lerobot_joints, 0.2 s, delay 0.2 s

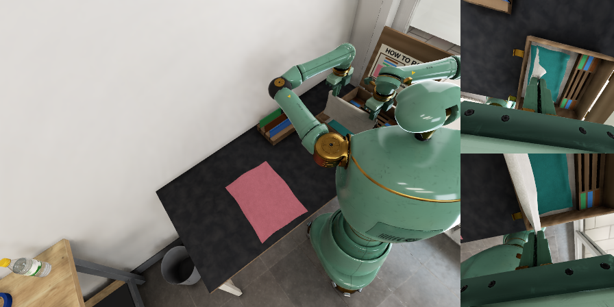R joints 112 4 -88 107 -110 108 23, 330 50 287, 1 0 -100, 72 -70 1, 2. L joints 109 43 -91 104 141 -118 -33, 468 194 286, -1 1 -100, 71 -70 -1, 2. Torso joints 332. Base. Camera -448 346 1203, 50 26 -83, 19 -96 -19
{"right_j1.pos": 111.9, "right_j2.pos": 4.4, "right_j3.pos": -87.6, "right_j4.pos": 107.5, "right_j5.pos": -109.9, "right_j6.pos": 108.3, "right_j7.pos": 22.8, "right_grip.pos": 2, "left_j1.pos": 109.1, "left_j2.pos": 42.5, "left_j3.pos": -90.7, "left_j4.pos": 103.9, "left_j5.pos": 140.5, "left_j6.pos": -117.8, "left_j7.pos": -33.2, "left_grip.pos": 2, "t1.pos": 332.1, "forward.pos": 0.0, "left.pos": 0.0, "turn_left.pos": 0.0}

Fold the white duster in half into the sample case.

{"right_j1.pos": 106.5, "right_j2.pos": 2.1, "right_j3.pos": -91.6, "right_j4.pos": 109.6, "right_j5.pos": -114.5, "right_j6.pos": 103.9, "right_j7.pos": 28.8, "right_grip.pos": 0, "left_j1.pos": 102.3, "left_j2.pos": 45.9, "left_j3.pos": -90.5, "left_j4.pos": 109.1, "left_j5.pos": 132.1, "left_j6.pos": -113.1, "left_j7.pos": -34.2, "left_grip.pos": 5, "t1.pos": 332.0, "forward.pos": 0.1, "left.pos": -0.3, "turn_left.pos": 0.0}
